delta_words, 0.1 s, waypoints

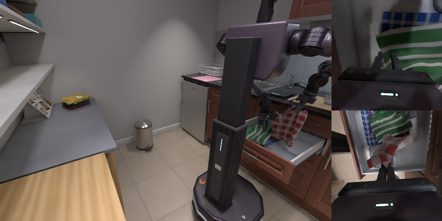R 835 414 938, -15 98 16, 88 6 47, 5. L 837 671 1192, 23 97 -5, -87 18 -46, 26. Base. Camera 1356, -1 39 92, 100 2 0

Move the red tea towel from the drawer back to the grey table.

R left 1 away 1 tipaway 0 close 5 L left 25 up 63 near 2 tipnear 2 cw 1 tipright 4 open 3 B500500500
